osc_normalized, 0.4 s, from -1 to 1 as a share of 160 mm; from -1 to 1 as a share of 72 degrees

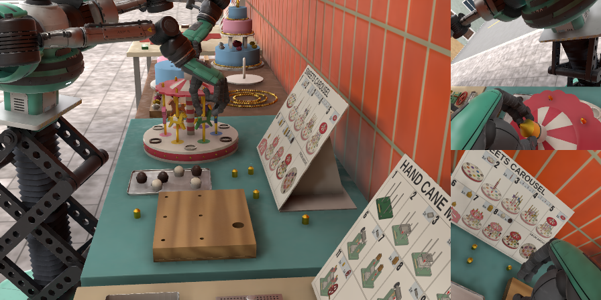R 570 -176 190, 0 0 -100, 98 19 0, 21, tips 13 20 124, 21 55 126, 7 57 125, -10 40 66, -22 39 59. L 433 140 224, -1 0 -100, 53 85 0, 18, tips 15 -31 124, 24 -65 125, 5 -62 124, -10 -42 56, -22 -42 51. Base. Camera 858 -1389 573, -19 91 -37, 98 20 -1

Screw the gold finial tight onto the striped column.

[0.000, 0.000, 0.000, 0.000, 0.000, 0.000, 0.56, 0.000, 0.000, 0.000, 0.000, 0.000, 0.000, 0.000, 0.000, 0.000, 0.000, 0.000, 0.000, 0.000, 0.000, 0.000, -0.005, -0.005, -0.001, -0.010, 0.004, -0.606, 0.94, 0.000, 0.000, 0.000, 0.000, 0.000, 0.000, 0.000, 0.000, 0.000, 0.000, 0.000, 0.000, 0.000, 0.000, 0.000, 0.000, 0.000, 0.000]
